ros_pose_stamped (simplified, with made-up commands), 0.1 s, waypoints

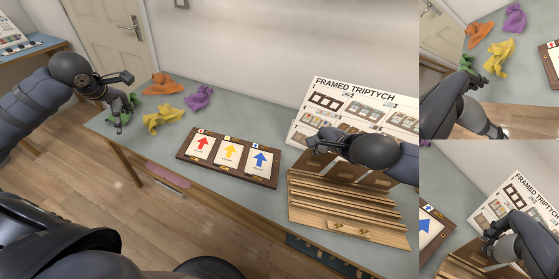R 564 -176 167, 17 2 -98, 98 10 18, 0, tips 15 39 124, 25 53 125, 7 54 125, -10 41 57, -22 41 52. L 423 436 227, -14 -6 -99, -90 -40 16, 96, tips 15 12 123, 21 -106 124, 4 -106 125, -13 -107 122, -28 -104 102. Base. Camera 124 27 613, 62 23 -75, 35 -94 0
right_pose: {position: {x: 0.5636, y: -0.1759, z: 0.1672}, orientation: {x: 0.666, y: 0.741, z: 0.065, w: 0.060}}
right_gripper: {position: 0.0000}
right_thumb: {thumb_x: 0.0154, thumb_y: 0.0393, thumb_z: 0.1242}
right_index: {index_x: 0.0245, index_y: 0.0532, index_z: 0.1251}
right_middle: {middle_x: 0.0068, middle_y: 0.0539, middle_z: 0.1252}
right_ring: {ring_x: -0.0097, ring_y: 0.0410, ring_z: 0.0570}
right_little: {little_x: -0.0217, little_y: 0.0408, little_z: 0.0516}
left_pose: {position: {x: 0.4234, y: 0.4361, z: 0.2268}, orientation: {x: 0.835, y: -0.544, z: -0.044, w: 0.064}}
left_gripper: {position: 0.0960}
left_thumb: {thumb_x: 0.0151, thumb_y: 0.0120, thumb_z: 0.1231}
left_index: {index_x: 0.0211, index_y: -0.1057, index_z: 0.1242}
left_middle: {middle_x: 0.0040, middle_y: -0.1062, middle_z: 0.1253}
left_ring: {ring_x: -0.0125, ring_y: -0.1069, ring_z: 0.1215}
left_little: {little_x: -0.0281, little_y: -0.1044, little_z: 0.1022}
base: {forward: 0.0000, left: 0.0000, turn_left: 0.000}

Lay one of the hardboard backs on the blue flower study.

right_pose: {position: {x: 0.5605, y: -0.1292, z: 0.1776}, orientation: {x: 0.679, y: 0.734, z: -0.004, w: 0.024}}
right_thumb: {thumb_x: 0.0174, thumb_y: 0.0533, thumb_z: 0.1192}
right_index: {index_x: 0.0225, index_y: 0.0461, index_z: 0.1224}
right_middle: {middle_x: 0.0060, middle_y: 0.0474, middle_z: 0.1221}
right_ring: {ring_x: -0.0097, ring_y: 0.0420, ring_z: 0.0562}
right_little: {little_x: -0.0214, little_y: 0.0409, little_z: 0.0514}
left_pose: {position: {x: 0.4232, y: 0.4361, z: 0.2266}, orientation: {x: 0.833, y: -0.548, z: -0.043, w: 0.063}}
